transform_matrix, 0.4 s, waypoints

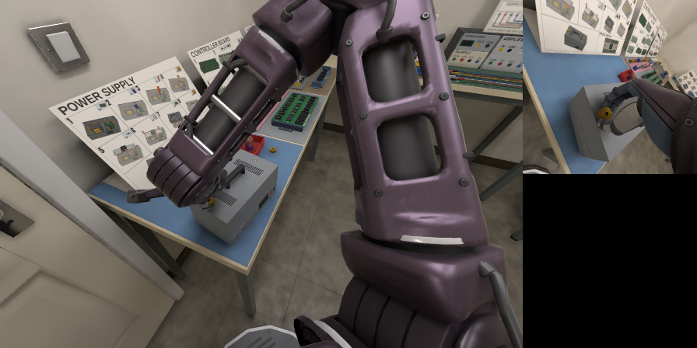R 408 -79 128, 0 1 -100, 89 -45 -1, 20, tips 13 22 105, 23 53 106, 6 56 106, -9 36 47, -18 35 43. Base. Head -31 46. Camera 120 -43 482, 60 -36 -72, -51 -86 0
matrix: 0.454 0.891 -0.004 0.408 0.891 -0.454 0.013 -0.079 0.010 -0.010 -1.000 0.128; gripper: 0.020; thumb: 0.013 0.022 0.105; index: 0.023 0.053 0.106; middle: 0.006 0.056 0.106; ring: -0.009 0.036 0.047; little: -0.018 0.035 0.043
base: 0.000 0.000 0.000
head: -0.537 0.798

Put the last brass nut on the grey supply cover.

matrix: 0.459 0.889 -0.004 0.414 0.889 -0.458 0.011 -0.089 0.008 -0.009 -1.000 0.155; gripper: 0.033; thumb: 0.013 0.017 0.104; index: 0.020 0.062 0.105; middle: 0.005 0.061 0.105; ring: -0.009 0.035 0.051; little: -0.018 0.034 0.047
